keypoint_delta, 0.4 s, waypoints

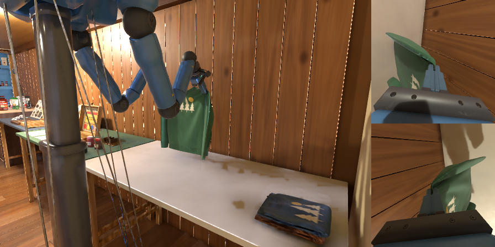R 110 21 1233, 41 75 52, -46 66 -59, 3. L -120 22 1411, 41 75 52, 46 -66 59, 3. Base. Camera 482, 0 17 98, 100 0 0

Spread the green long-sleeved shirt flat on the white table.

R494491493505488508511484515 L494492492506487510512483517 B500501500
